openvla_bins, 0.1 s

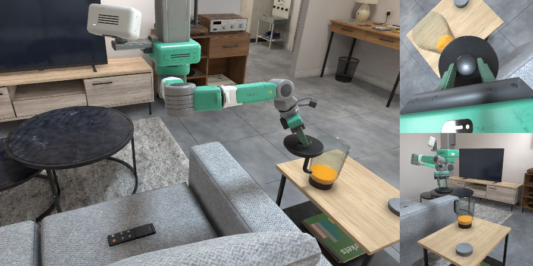R 385 24 1109, 50 77 38, -9 49 -87, 50. Base. Camera 1363, 4 -86 -50

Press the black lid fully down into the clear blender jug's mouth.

144 124 137 128 118 121 92 128 128 128
